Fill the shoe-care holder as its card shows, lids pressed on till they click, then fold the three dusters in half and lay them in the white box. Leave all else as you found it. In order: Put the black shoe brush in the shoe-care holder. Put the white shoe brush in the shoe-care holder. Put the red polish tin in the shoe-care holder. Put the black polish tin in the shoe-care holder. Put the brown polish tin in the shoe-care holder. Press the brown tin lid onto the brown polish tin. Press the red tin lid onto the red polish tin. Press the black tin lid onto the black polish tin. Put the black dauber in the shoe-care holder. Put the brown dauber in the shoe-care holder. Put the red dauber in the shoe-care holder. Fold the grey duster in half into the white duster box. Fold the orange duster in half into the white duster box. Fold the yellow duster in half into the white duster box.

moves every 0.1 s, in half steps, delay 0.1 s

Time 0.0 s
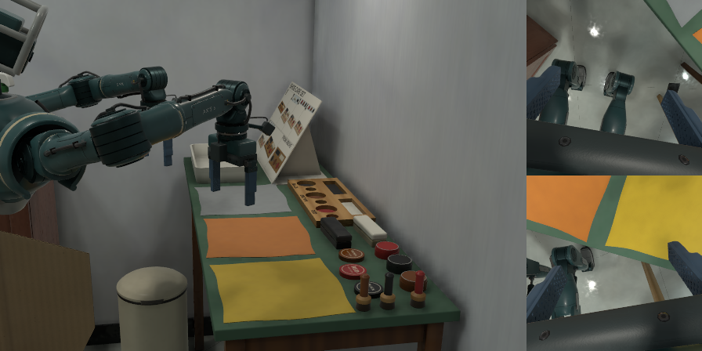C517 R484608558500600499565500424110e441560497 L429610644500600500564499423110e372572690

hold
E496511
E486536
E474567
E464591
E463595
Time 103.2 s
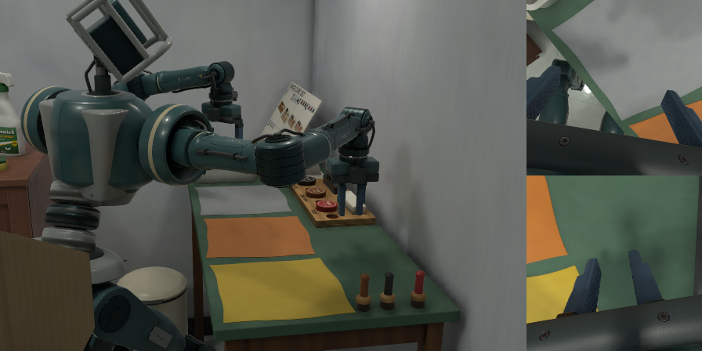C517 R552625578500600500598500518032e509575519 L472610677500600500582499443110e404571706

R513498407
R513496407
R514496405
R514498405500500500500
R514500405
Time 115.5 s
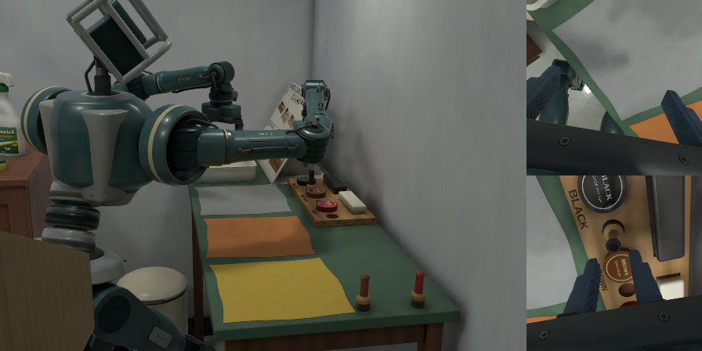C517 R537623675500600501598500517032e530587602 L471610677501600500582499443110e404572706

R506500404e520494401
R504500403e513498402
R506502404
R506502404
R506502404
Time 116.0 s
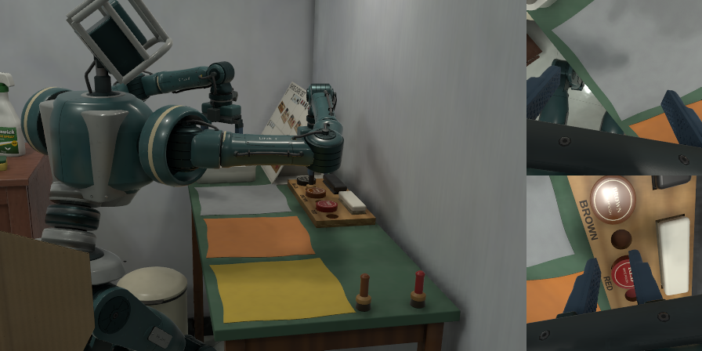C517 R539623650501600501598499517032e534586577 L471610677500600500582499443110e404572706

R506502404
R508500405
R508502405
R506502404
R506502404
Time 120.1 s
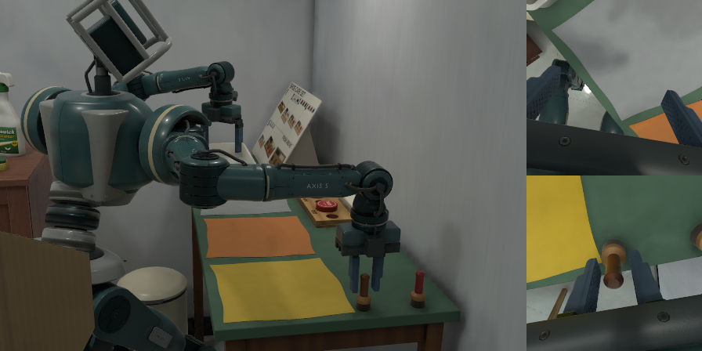C517 R549637511500600500598500517032e475580501 L472610677500600500582499443110e404572706

R500500500
R500500500500500500496
hold
R500500500500500500496
hold
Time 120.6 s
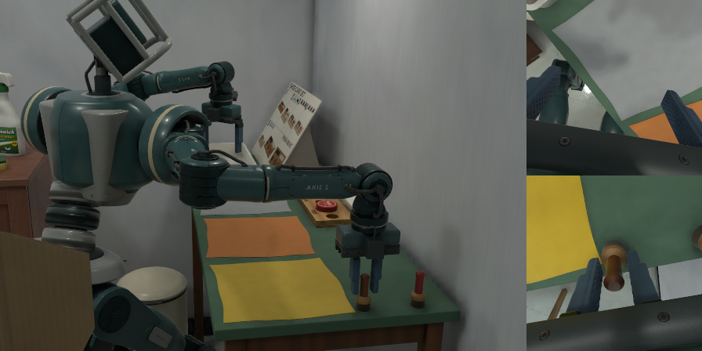C517 R549638511500600500598500518024e475580501 L471610677500600500582499443110e404572706

R500500500500500500496
hold
R500500500500500500496
hold
R500500500500500500496
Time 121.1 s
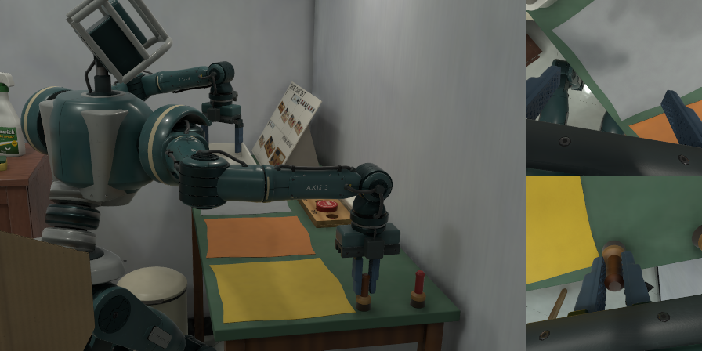C517 R549638511500600500598500518017e475580501 L471610677500600500582499443110e404572706

hold
R500500500500500500496
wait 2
R499480502
R501460509
R499450525
R500456545
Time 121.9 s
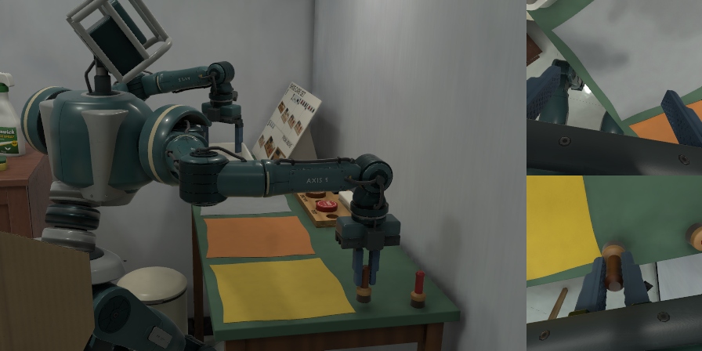C517 R549632513500600500598500517017e475578501 L471610677500600500582499443110e404572706

R500472568
R500486585e521500506
R500494592e529504509
R499496594e536502511
R499496594e540504513
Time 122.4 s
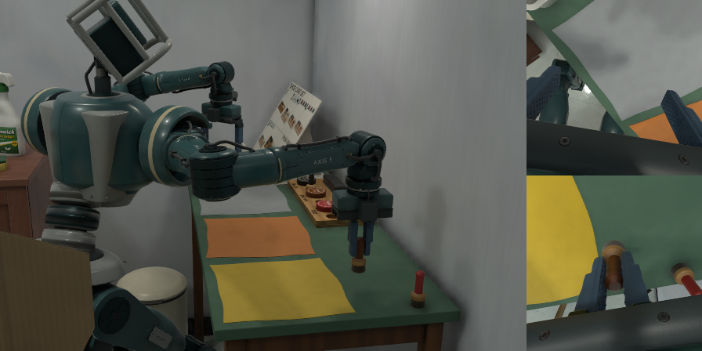C517 R549627533500600500598500517017e480577502 L471610677500600500582499443110e404572706

R499496596
R499496596
R499496596
R499496594
R499496594
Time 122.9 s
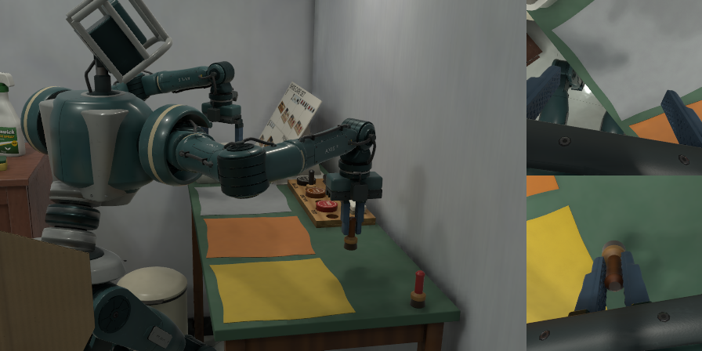C517 R549626558500600500598500517017e492577507 L471610677500600500582500443110e404572706

R499496594
R499496596
R499496596
R499496594
R501496594
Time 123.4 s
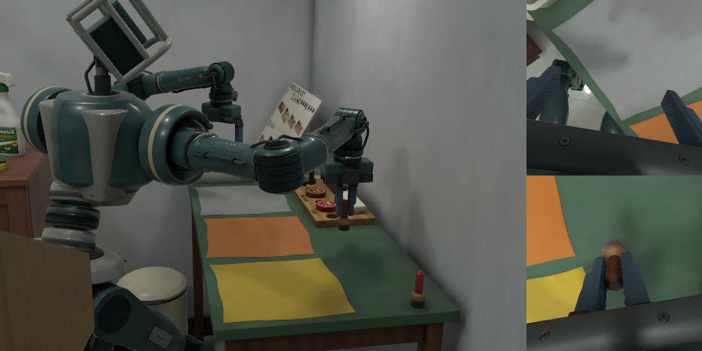C517 R548625586500600500598500517017e511579521 L471610677500600500582500443110e404572706

R499496596
R497496595
R497498595
R495498594
R491500593
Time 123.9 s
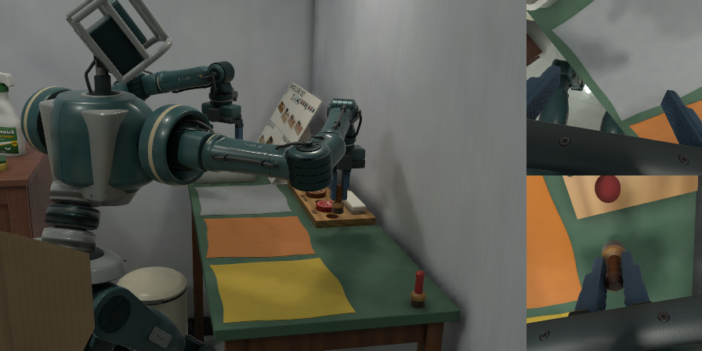C517 R547625609500600500598500517017e523583536 L472610677500600500582500443110e404572706

R489500594
R489500594e532506586
R489500594
R489500594501500498500
R488508591
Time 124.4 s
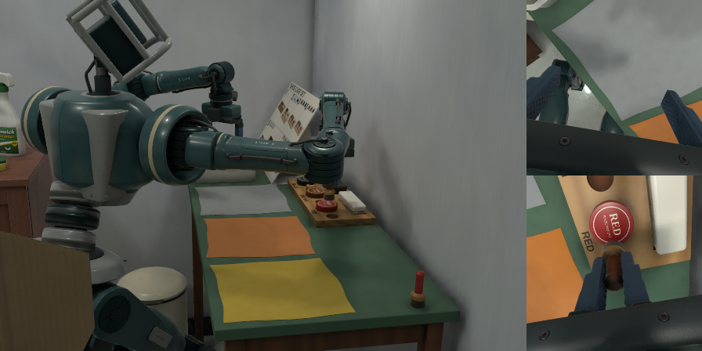C517 R544625633500600500598500517017e533586559 L471610677500600500582500443110e404572706

R490512586
R490516567
R494516545
R496512522
hold
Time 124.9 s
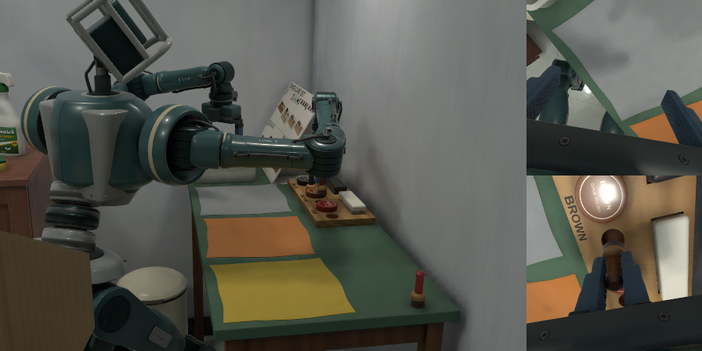C517 R542629651500600500598500517017e534588578 L472610677500600500582500443110e404572706

hold
hold
R501502498
R500504500
R500508500
R500510500
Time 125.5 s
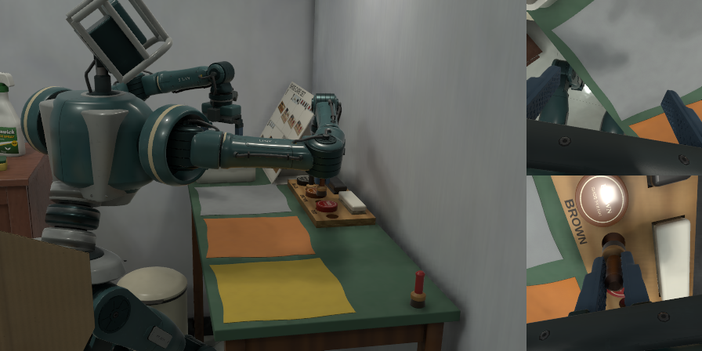C517 R542629651500600501598500517017e534589578 L472610677500600500582499443110e404572706

R501512498
R500510500
R500508500
R500506500
R500508500
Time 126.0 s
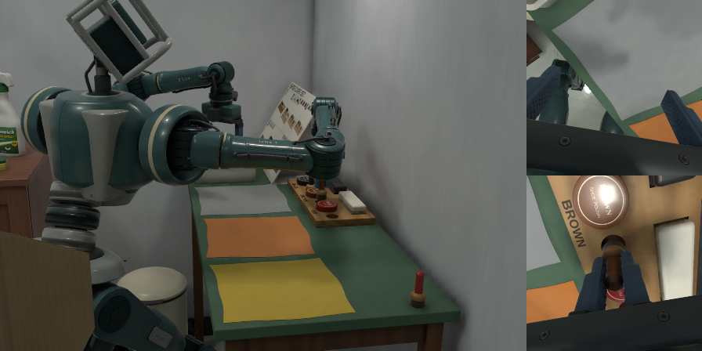C517 R542632651500600500598500517017e534590577 L471610677500600500582499443110e404572706

R500510500
R500510500
R500508500
R500508500
R500510500
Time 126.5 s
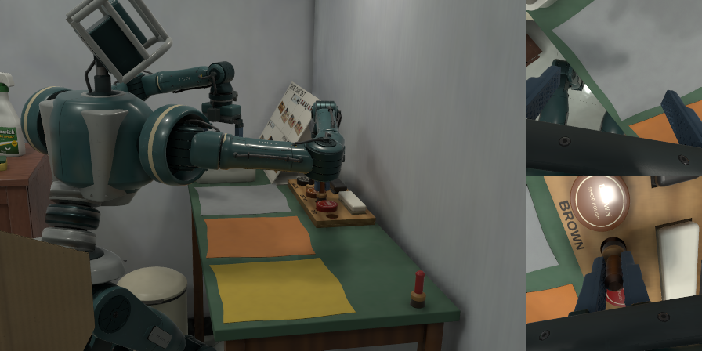C517 R542634651500600500598500517017e534590577 L471610677500600500582499443110e404572706

R500510500
R500500500
hold
hold
hold
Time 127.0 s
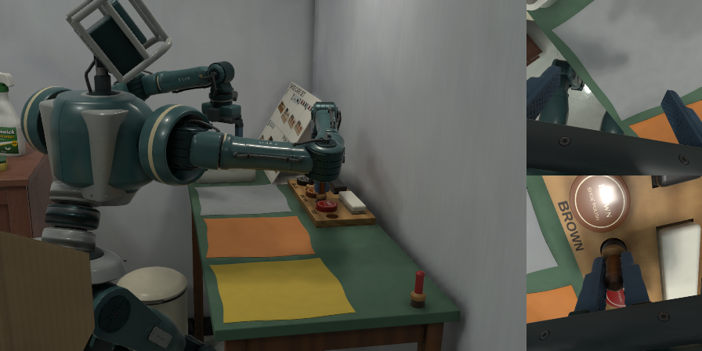C517 R542635651500600500598500517017e534591577 L471610677500600500582499443110e404572706

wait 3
R500502500
R500504500
R500506500
R500506500
R500506500
R500506500
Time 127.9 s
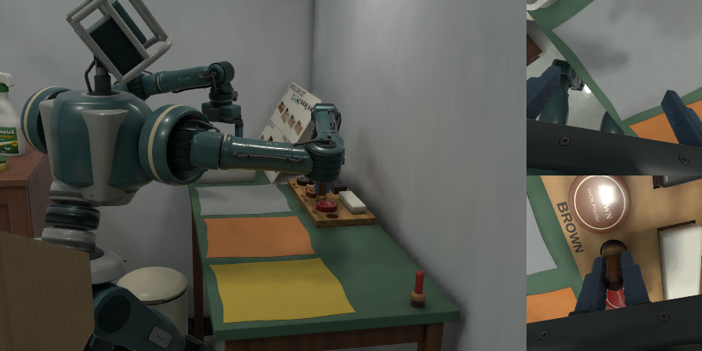C517 R542636651500600500598500517017e534591577 L472610677500600500582499443110e404572706

R500506500
R500506500
R500506500
R500506500
hold
R500500500
hold
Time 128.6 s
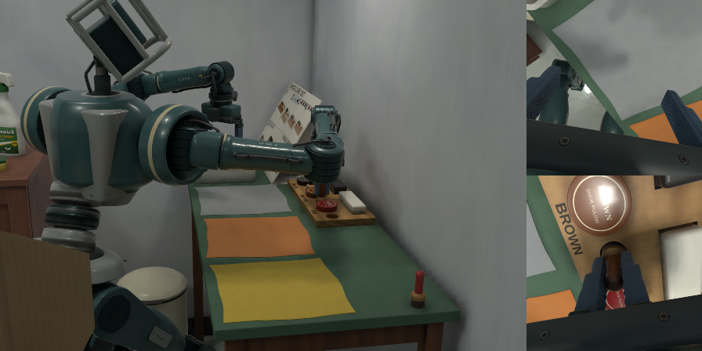C517 R542637651500600500598500517017e534592577 L471610677501600500582499443110e404572706

hold
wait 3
R500500500500500500515
hold
hold
hold
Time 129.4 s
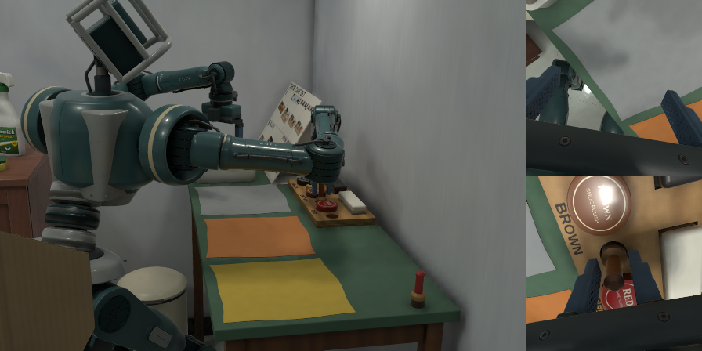C517 R542637651500600500598500517032e534592577 L471610677500600500582499443110e404572706

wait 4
R500478500
R499456497
R501436492
R504434478
R512452451
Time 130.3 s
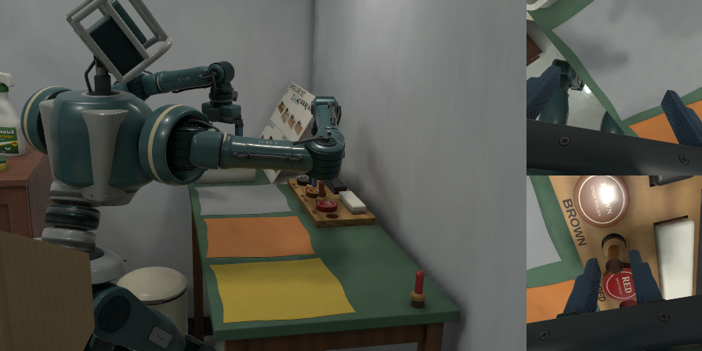C517 R542627650500600501598500517032e534588576 L471610677500600500582499443110e404572706

R520480424
R523496408
R525500405
R524502406
R524502406
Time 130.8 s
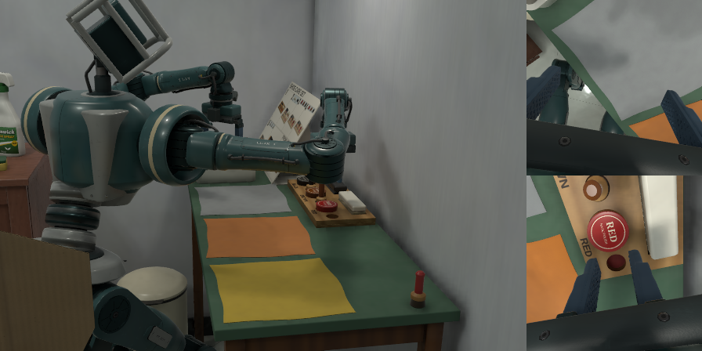C517 R547623631500600501598499517032e533587560 L472610677500600500582499443110e404572706

R524502406
R522502406
R524500406
R525500405
R525500405
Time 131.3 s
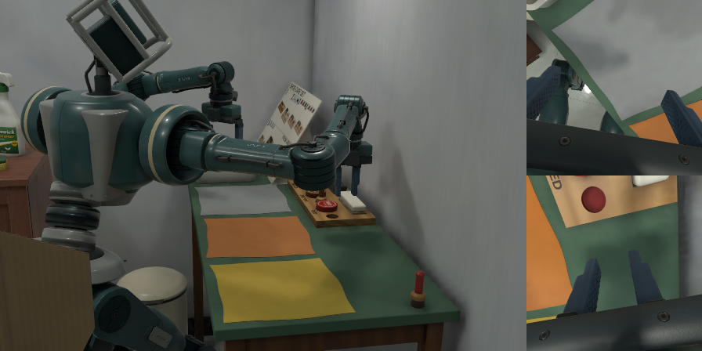C517 R553623607500600500598499517032e525583538 L471610677500600500582499443110e404572706

R524502406
R522502406
R522502406e460494453
R522502406e458496457
R524502406
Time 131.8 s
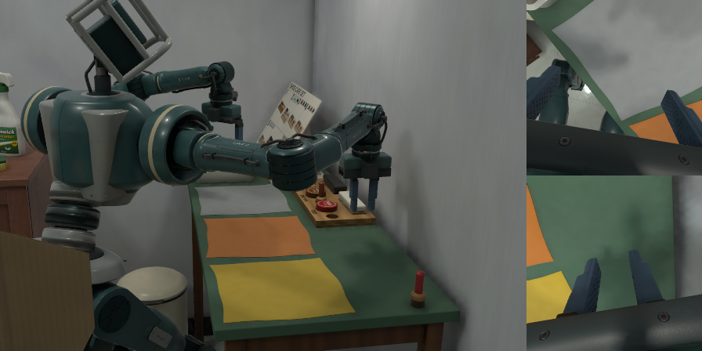C517 R560623582500600500598500517032e513579523 L471610677501600500582499443110e404572706

R525500405
R524500406
R522502406
R522502406
R524502406500500500500
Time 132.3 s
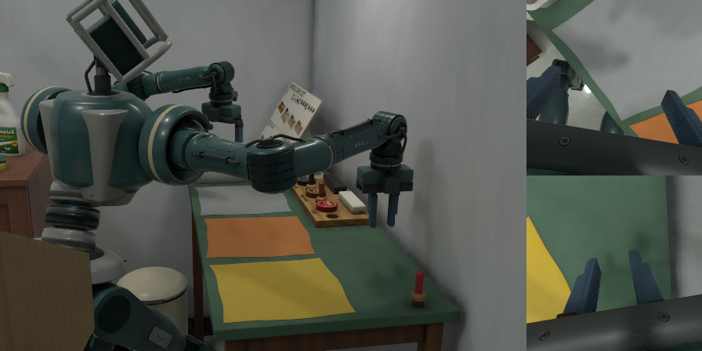C517 R567623554500600500598500517032e503576514 L471610677501600500582499443110e404572706

R524502406
R524502406
R522504406e495504496
R521508408e503508499
R520512411
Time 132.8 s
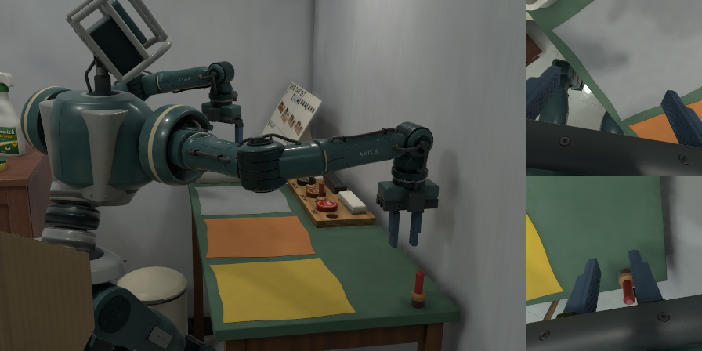C517 R572624532500600500598500518032e500576512 L471610677501600500582499443110e404572706

R518512428
R512510449
R507504475
R501500492
hold
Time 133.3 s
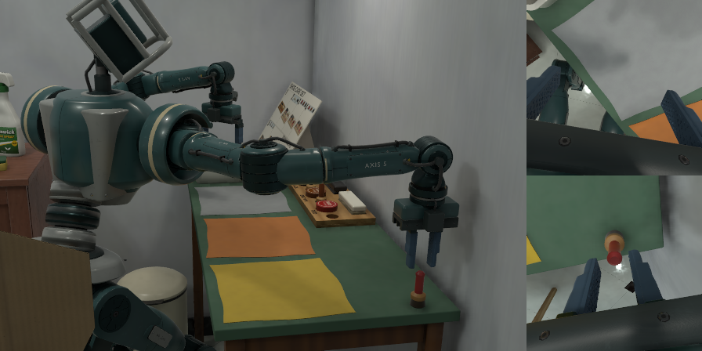C517 R576626515500600500598500518032e501577513 L472610677500600500582499443110e404571707

hold
R500508500
R500518500
R502528501
R502534501
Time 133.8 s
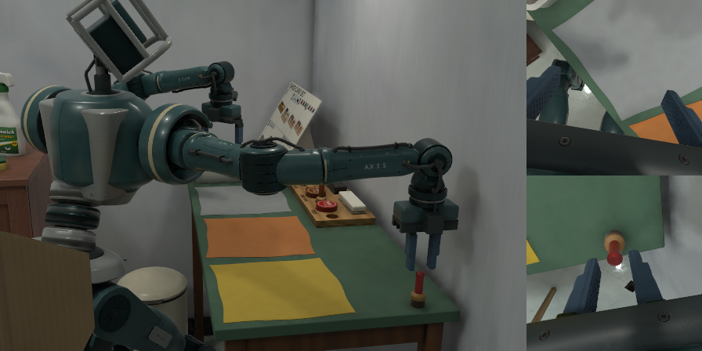C517 R576628515500600500598500518032e501577512 L471610677500600500582499443110e404571707

R502536501
R500534500
R500528500
R500520500
R500510500
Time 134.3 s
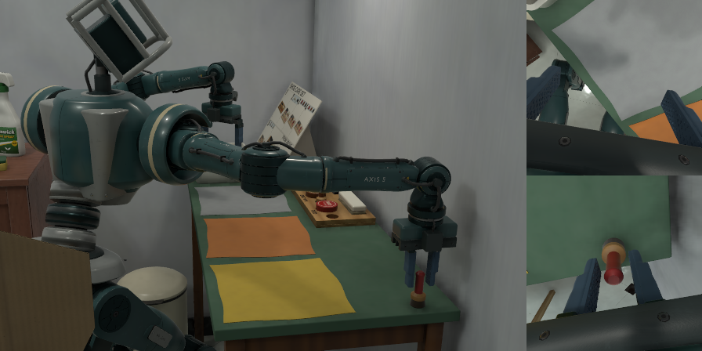C517 R577636515500600500598500517032e501579512 L472610677500600500582499443110e404571706

hold
hold
R500500500500500500496
hold
R500500500500500500496
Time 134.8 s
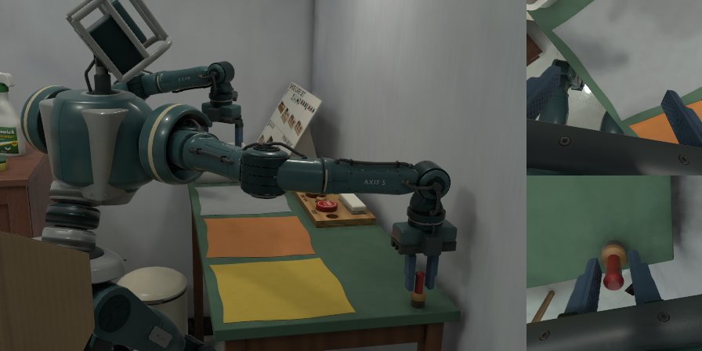C517 R577638515500600500598500518028e501579512 L472610677500600500582499443110e404571706

R500498500500500500496
R500498500500500500496
R500500500500500500496
R500502500500500500496
R500500500500500500496
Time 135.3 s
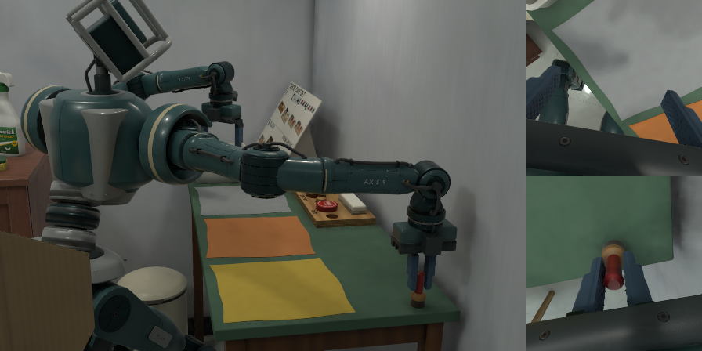C517 R577638515500600500598500518018e501579512 L471610677500600500582499443110e404571706

R500500500500500500496
hold
R500500500500500500496
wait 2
R497480501
R495460509
R488454526
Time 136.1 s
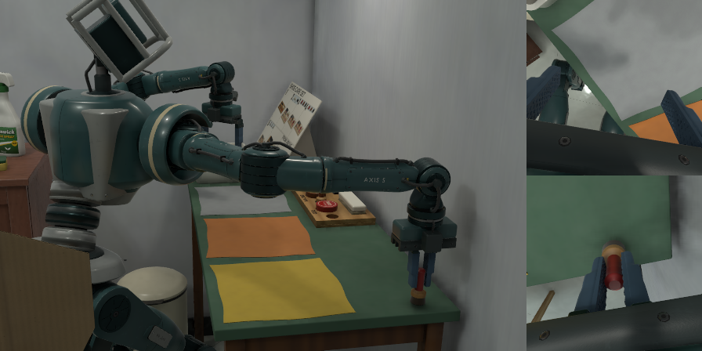C517 R576634516500600500598500518017e501578512 L472610677500600500582499443110e404571706

R483460547
R479474569
R475486585
R475494591
R474496593
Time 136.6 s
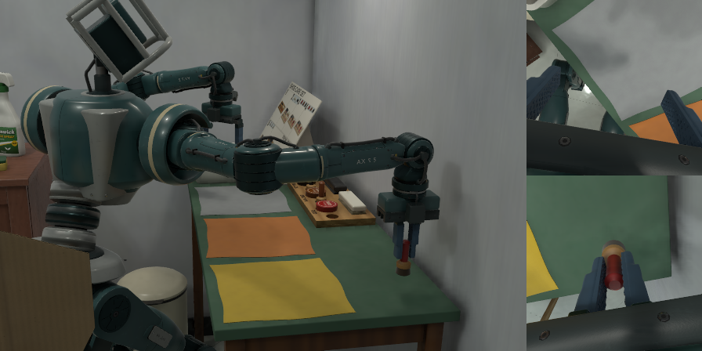C517 R571627532501600500598500517017e499576511 L472610677500600500582500443110e404571706

R474498593
R474496593e515506510
R475496591e522508515
R474496593e527508519
R474496593e530506522
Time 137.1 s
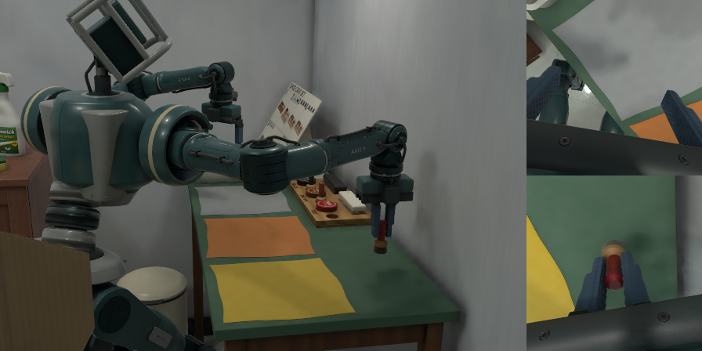C517 R564627556500600500598500517017e501577513 L471610677500600500582500443110e404572706

R474496593e533510525
R475496591e538508531
R475496591
R475496591
R474496593
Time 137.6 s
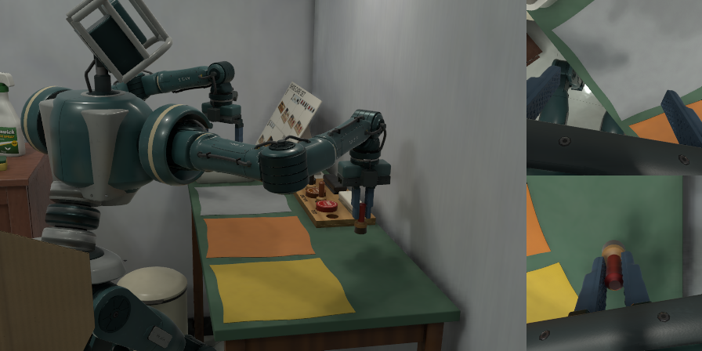C517 R557626581500600500598500517017e510579520 L472610677500600500582500443110e404571706

R474496593
R474498593
R476498594500500500500
R479500592
R481506591
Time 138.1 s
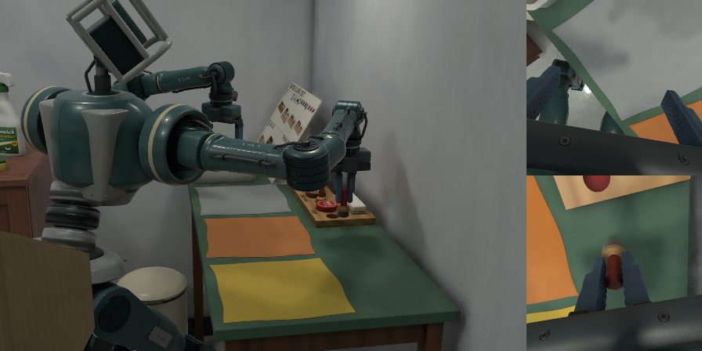C517 R550625605500600500598500517017e522582534 L471610677500600500582500443110e404571706

R485512586500500500500
R488518566
R492518544
R496512522
hold
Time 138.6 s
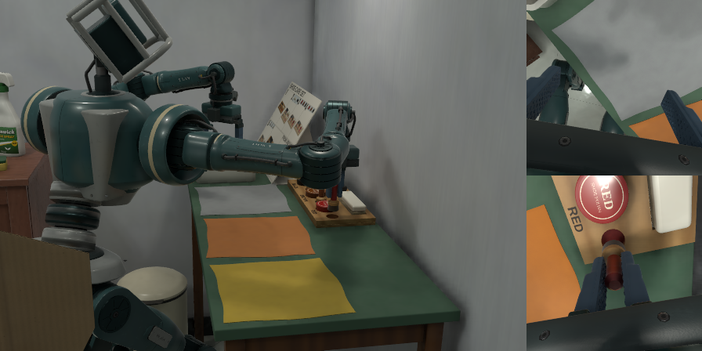C517 R546629623500600500598500517017e530586550 L472610677500600500582500443110e404571706

hold
hold
hold
R500504500
R500508500
R500510500
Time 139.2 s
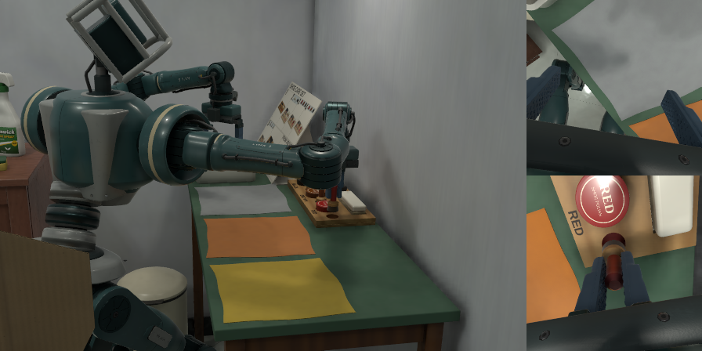C517 R546630623500600500598500517017e530586550 L471610677500600500582499443110e404571706

R500510500
R500508500
R500508500
R500508500
R500508500
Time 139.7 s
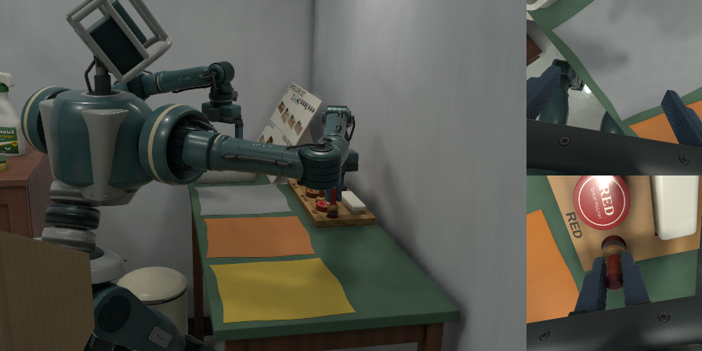C517 R546632623500600500598500517017e530587550 L471610677500600500582499443110e404571706

R500510500
R500510500
R500510500
R500508500
R500508500
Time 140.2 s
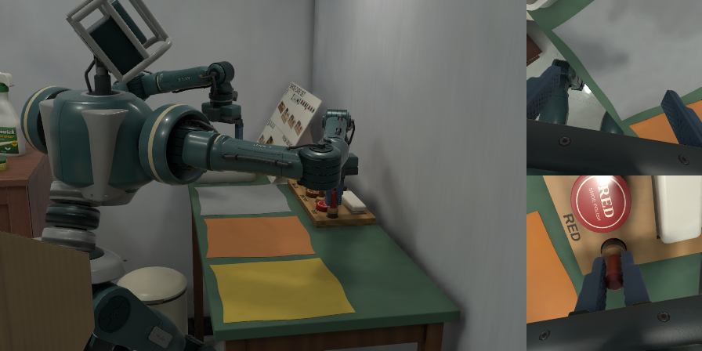C517 R546635623500600500598500517017e530587550 L471610677500600500582499443110e404571706

R500508500
R500510500
R500510500
R500510500
R500510500
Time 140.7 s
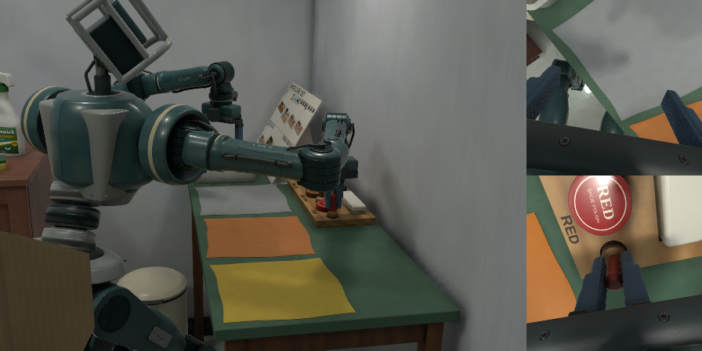C517 R546637623500600500598500517017e530587550 L471610677501600500582499443110e404571706

R500500500
hold
hold
hold
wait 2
R500500500500500500515
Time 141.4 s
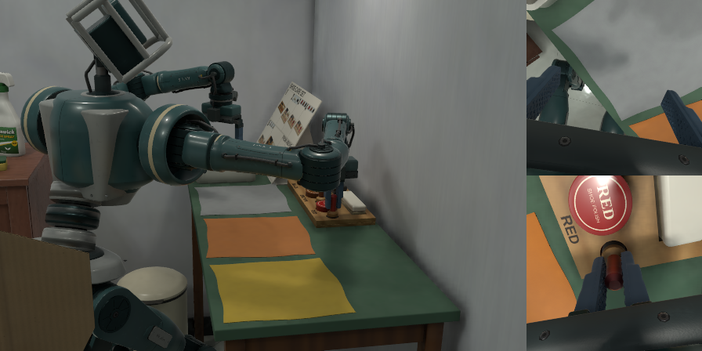C517 R546637623500600500598500517017e530587550 L471610677500600500582499443110e404572706

hold
hold
hold
hold
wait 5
R500480500 L502506505500494500460
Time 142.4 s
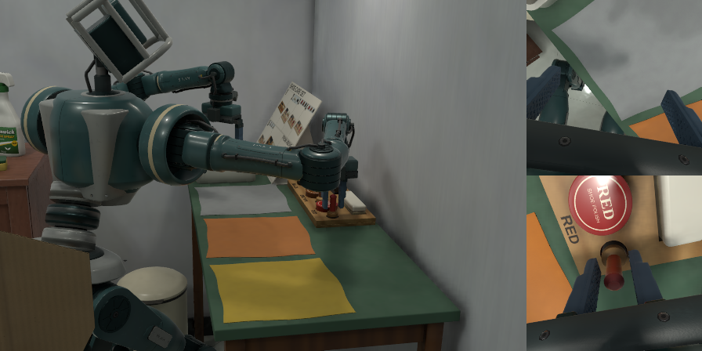C517 R546637623500600500598500517032e530587550 L472610677500600500582499443110e404571706

R498456499 L505514510500488500460
R495434502 L507522515500480500460
R485428505500500500512 L510528519500476500460
R461448513 L511530521500474500460
R435476521 L511530521500474500466
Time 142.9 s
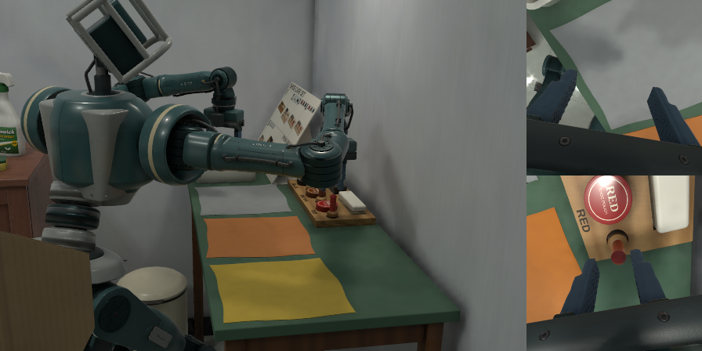C517 R544623624500600500599500517040e531586551 L473615680500600500590500456073e404573707

R420494526 L512530519500474500500
R414500530 L512530519500474500500
R414508532 L511530521500472500500
R415516535 L511530521500472500500
R418524536e509506550 L509530521502474501500
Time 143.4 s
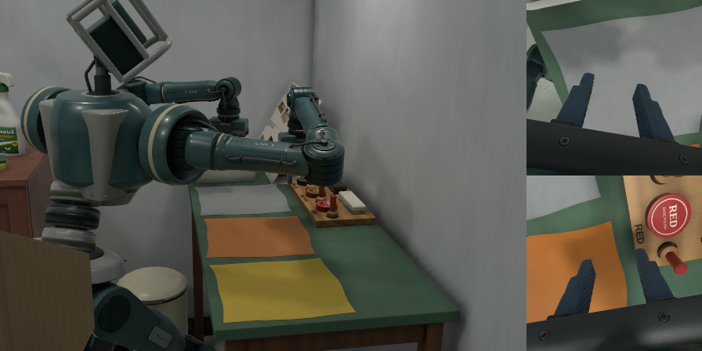C517 R523622631500600500599499517044e532587558 L476623686500600499598500480044e405577707

R420530537 L511530521503474499500
R422532539 L512528519501474498500
R422534539 L512528519500474500500
R422536539 L512530519500474500500
R425534536 L510530519500474500500
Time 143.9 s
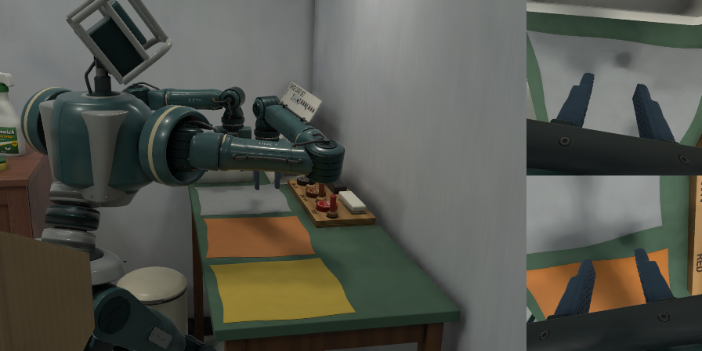C517 R501630641500600500599500517044e534590573 L479631691500600500600500504044e406581706

R440526529 L507522515500480500500
R458518521500500500500 L507516511500486500500
R479510511 L504508506
hold
hold
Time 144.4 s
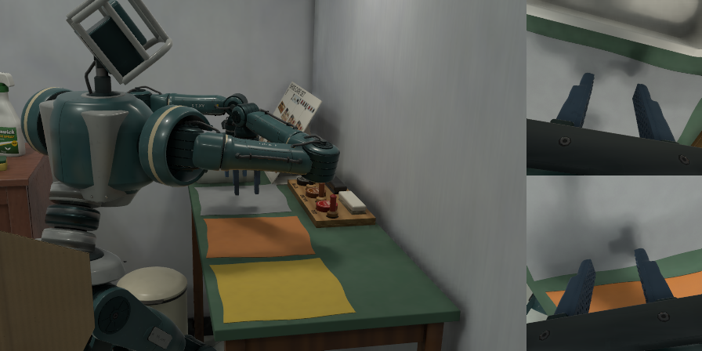C517 R489636647500600500599500517044e533594587 L481635694500600500598500517044e407584706

hold
R499510497 L502508501
R498522493 L504518501
R498536489 L504530500
R498542489 L505536498
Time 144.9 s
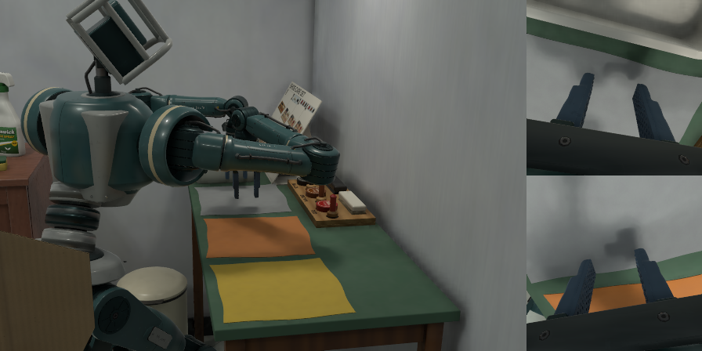C517 R489640645500600500599500517044e533596585 L482639694500600500598500517044e407586705

R498538493 L505532498
R499526497 L503522499
R499514497
hold
R500500500 L500500500
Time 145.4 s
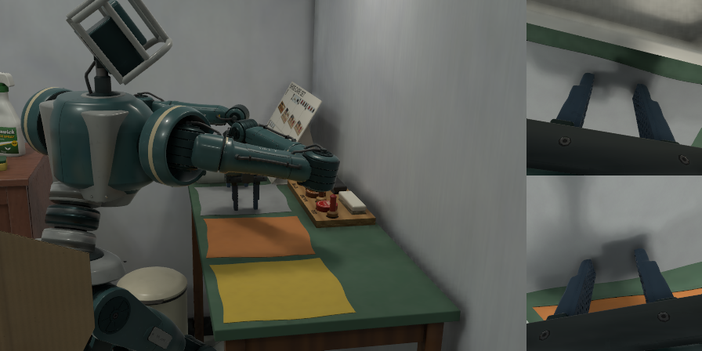C517 R489646644500600500599500517044e533599584 L482644694500600500598500517044e408588705

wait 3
L500502500
R500504500 L500504500
R500506500 L500506500
R500506500 L500508500
R500506500 L500508500
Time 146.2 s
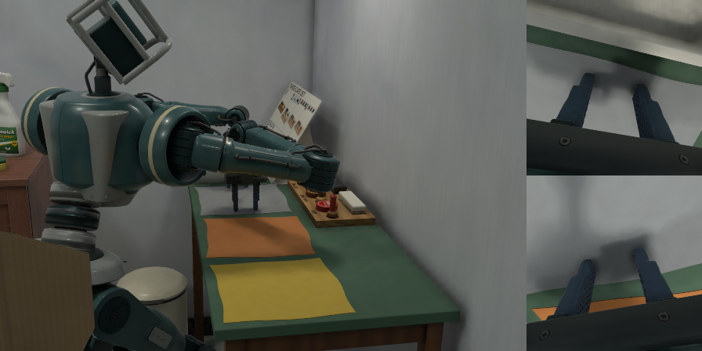C517 R489647644500600500599500517044e533599584 L482645694500600500598500517044e408589705

R500506500 L500508500
R500508500 L500508500
L500510500500500500500
R500506500
L500508500
hold
